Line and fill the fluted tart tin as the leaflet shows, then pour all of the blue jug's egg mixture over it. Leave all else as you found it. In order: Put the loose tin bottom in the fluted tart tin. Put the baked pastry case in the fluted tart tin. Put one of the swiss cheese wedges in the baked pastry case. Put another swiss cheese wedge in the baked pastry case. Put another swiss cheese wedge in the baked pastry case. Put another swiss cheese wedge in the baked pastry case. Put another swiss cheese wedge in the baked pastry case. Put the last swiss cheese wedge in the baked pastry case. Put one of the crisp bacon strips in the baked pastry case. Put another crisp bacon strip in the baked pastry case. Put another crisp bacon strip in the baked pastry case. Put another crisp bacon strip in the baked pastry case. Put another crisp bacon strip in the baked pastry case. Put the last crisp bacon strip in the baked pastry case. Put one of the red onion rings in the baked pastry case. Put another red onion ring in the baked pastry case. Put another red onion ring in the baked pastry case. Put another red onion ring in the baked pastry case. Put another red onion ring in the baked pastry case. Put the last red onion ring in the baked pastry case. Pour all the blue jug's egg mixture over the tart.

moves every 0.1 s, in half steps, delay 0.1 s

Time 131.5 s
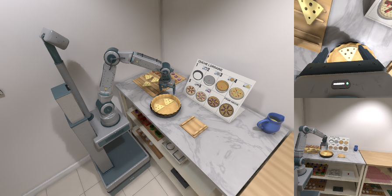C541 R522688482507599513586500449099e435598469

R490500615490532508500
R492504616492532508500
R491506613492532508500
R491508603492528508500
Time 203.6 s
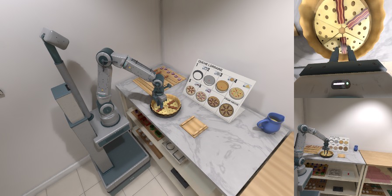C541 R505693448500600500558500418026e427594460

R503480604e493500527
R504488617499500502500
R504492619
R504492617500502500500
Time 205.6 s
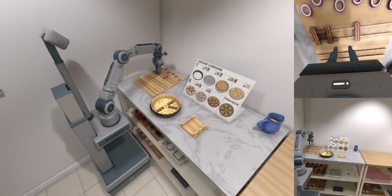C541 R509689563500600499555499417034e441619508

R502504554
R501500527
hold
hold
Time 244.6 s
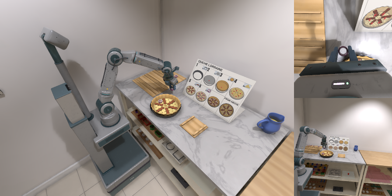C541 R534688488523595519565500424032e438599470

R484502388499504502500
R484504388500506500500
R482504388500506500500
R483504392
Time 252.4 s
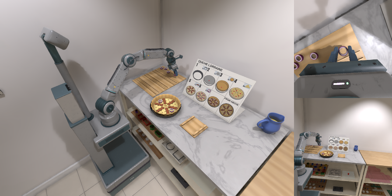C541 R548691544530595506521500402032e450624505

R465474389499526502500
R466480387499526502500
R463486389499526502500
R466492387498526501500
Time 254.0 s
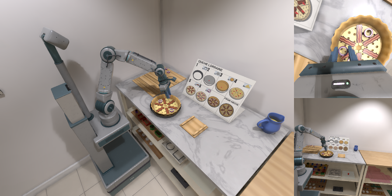C541 R524690468527596489461500408032e427598478

hold
hold
R499516502
R501530504
R501538502
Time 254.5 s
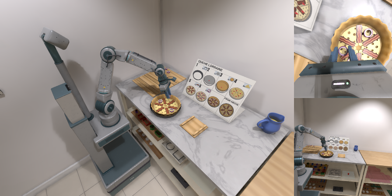C541 R524691468527595488461500408032e428598479

R499534502
R499528502
R499522502
R500514500
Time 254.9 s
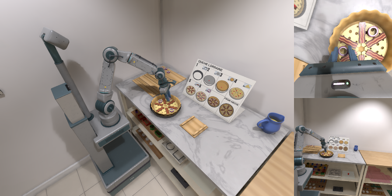C541 R524698469527596488461500408032e431600481

R500506500500500500505
R500500500
hold
hold
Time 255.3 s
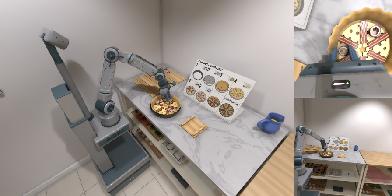C541 R524700469527596488461500408037e431600482

R500476500
R501452504
R501436521500496500500
R500436539500492500508
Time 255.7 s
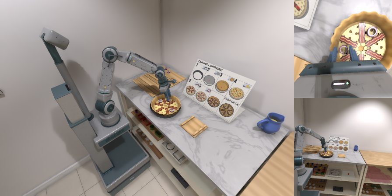C541 R524693469527595488461500408037e429599480

R500446570499488498500
R502456594499484496500
R504470611499482496500
R505478615499480496500
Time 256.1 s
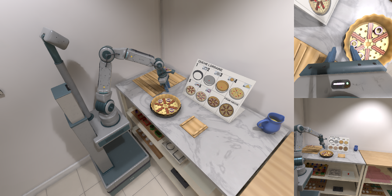C541 R525683485530595491470500405045e424597480

R502488616499480496500
R502494618499480496500e498516545
R502500616501482496500e501520550
R502504616501482496500
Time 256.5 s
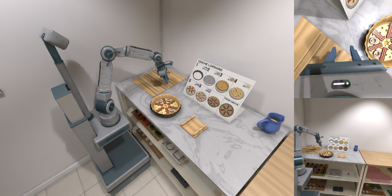C541 R525681508534594494483500401045e423600487

R502510616501480496500
R502514616501480496500
R502516616501482496500
R503516615501482496500
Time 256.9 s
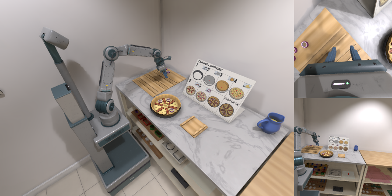C541 R525683532536593499496500400045e425605497

R502516616500482494500
R502516616502482494500
R502516618501480496500
R503516615501480496500
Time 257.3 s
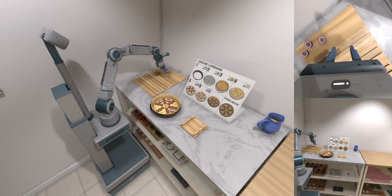C541 R526686556539592504509500400045e428613507

R503516615502482494500
R500516616502482494500
R502516610501482496500
R503514598501484496500
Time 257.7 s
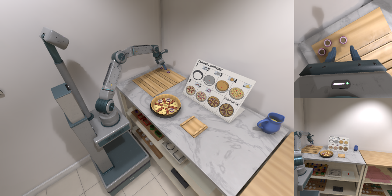C541 R526690579541591509522500402045e433623517

R501510573501488496500
R500506548501492498500
R500502523
hold
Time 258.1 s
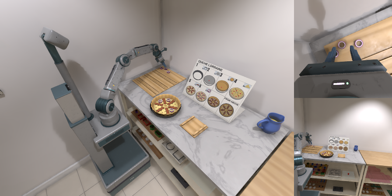C541 R526692592541590512529500404045e438634523

R500500500
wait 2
R507516504
R515532506
R521544508
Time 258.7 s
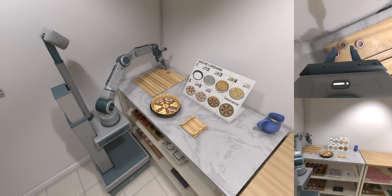C541 R526693593542590513529500404045e438636524

R519538505
R514530504
R512522503
R506510502
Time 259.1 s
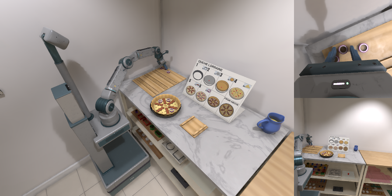C541 R530701594541590512529500404045e442641526

R502504501
hold
R500500500501500498484
hold
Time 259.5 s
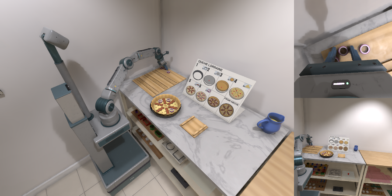C541 R531702594541590512529500404045e443642526

hold
hold
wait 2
R499476496500498500500
R499456489500496500500
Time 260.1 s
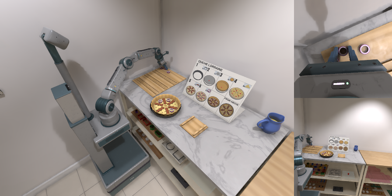C541 R531702594542590513529500404032e442642526

R496450460500488500500
R492468430499480502500e471418455
R486478403499472502500
R485484393500468500500
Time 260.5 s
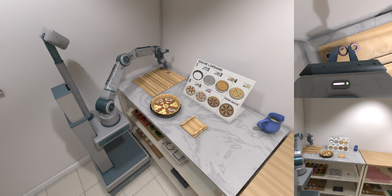C541 R530694585540590517539500408032e439631521

R485488386500466500500
R485488384499466502500
R485488386499468502500
R485488386500468500500
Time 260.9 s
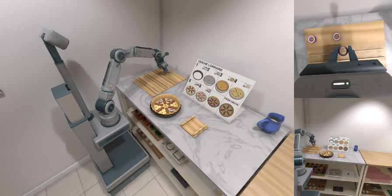C541 R527691562535590526559500419032e436613503

R487490387500466500500
R489490385498466499500
R493492386498466501500
R495492387499466502500
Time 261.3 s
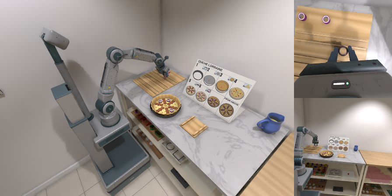C541 R524689539529590533576499435032e435602484

R500496384499464502500
R504498385500464500500
R506498386500466500500
R509500387500466500500
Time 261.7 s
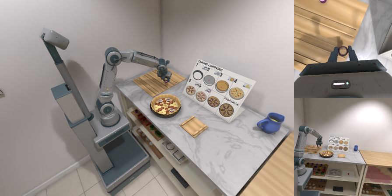C541 R525688516520590539589500455032e436599470

R514500386500466500500
R516502386500466500500
R516504386500466500500
R518504385500466500500
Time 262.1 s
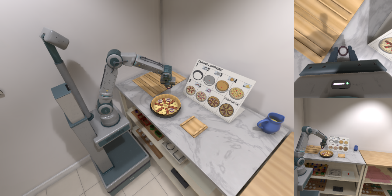C541 R527688493510590542597500477032e439599461

R518504385500466500500
R517504389500466500500
R515504398500470500500e542522474
R514504415498476499500
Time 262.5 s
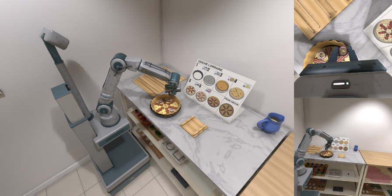C541 R530689470500590544600500501032e447602454

R510504439498482499500
R507502458500488500500
R502500478500494500500
hold
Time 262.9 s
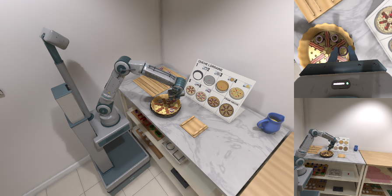C541 R532689458495590544599500512032e453606450

hold
hold
hold
R500516500
R499534498
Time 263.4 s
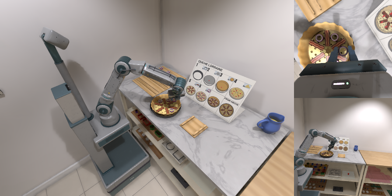C541 R532689458495590543599500512032e454606450

R499544498
R499538498
R498530499
R498524499
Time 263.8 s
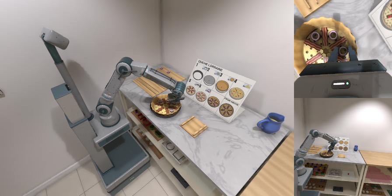C541 R532697457495590543599500512032e456607449

R500514500
R500506500500500500514
R500500500500500500504
hold
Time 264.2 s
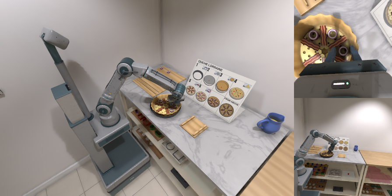C541 R532700457495590543599500512046e457608449

hold
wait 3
R499474502
R500452508500502500500
R500442531498506499500
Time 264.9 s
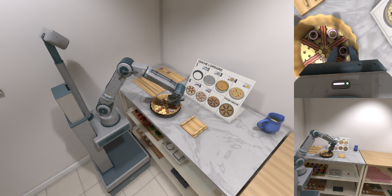C541 R532699457495590543599500512036e456608449

R501452558498510499508
R501468589498512499500
R500484608496514501500
R502492618496516501500
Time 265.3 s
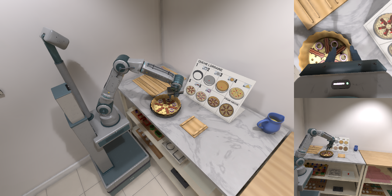C541 R532689468498591542600500506044e451604453

R503494621496518501500
R502494618496518501500
R502496618496518501500
R501496620496518499500
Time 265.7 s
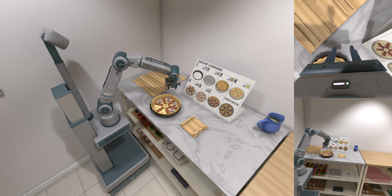C541 R532687492502592539600500495044e448603462

R502498618496518499500
R502500618496518501500
R504504619496518501500
R501506620496518501500e505524566
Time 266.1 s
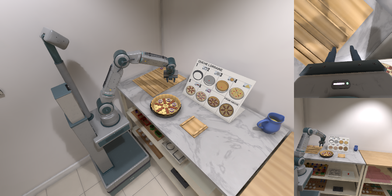C541 R533687516506593536598500482044e448605472

R501506620496518501500e506528570
R502506618496518501500e508534570
R504508617498518501500e510540571
R502510618498516499500
